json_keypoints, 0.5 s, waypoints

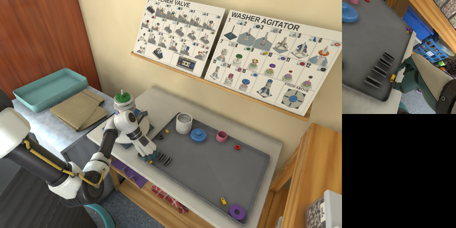R 276 -472 53, 0 0 -100, -50 -87 0, 22, tips 15 21 125, 15 73 125, 6 43 75, -10 41 66, -21 39 60. Base. Camera -237 -586 820, 73 3 -68, 7 -100 3
{"arm": {"points": [275.5, -471.7, 173.1, 286.2, -453.4, 53.1, 265.2, -490.2, 53.1], "thumb": [15.2, 20.7, 124.6], "index": [15.2, 72.7, 125.2], "middle": [6.4, 43.4, 74.6], "ring": [-9.7, 40.6, 66.5], "little": [-21.5, 39.2, 59.6]}, "base": [0.0, 0.0, 0.000]}

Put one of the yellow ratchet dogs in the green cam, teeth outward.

{"arm": {"points": [277.2, -471.6, 140.7, 286.8, -452.5, 20.7, 266.4, -489.5, 20.6], "thumb": [15.3, 20.9, 125.0], "index": [15.2, 72.9, 125.2], "middle": [6.4, 43.4, 74.7], "ring": [-9.8, 40.0, 66.2], "little": [-21.2, 39.6, 59.6]}, "base": [-0.1, 0.1, 0.000]}
